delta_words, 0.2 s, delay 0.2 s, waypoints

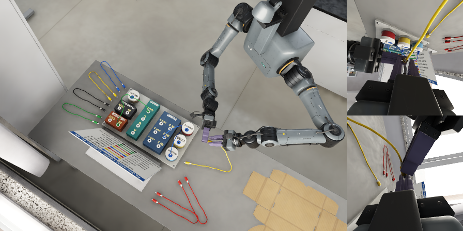R 218 1345 492, -19 0 -98, 0 -100 0, 4. L 253 1332 480, -80 58 16, -19 0 -98, 21. Base. Camera 2249, 4 91 42, 100 -4 0

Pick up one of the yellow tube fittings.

R up 1 tipright 1 close 4 L right 13 up 10 near 8 tipaway 0 B500499500
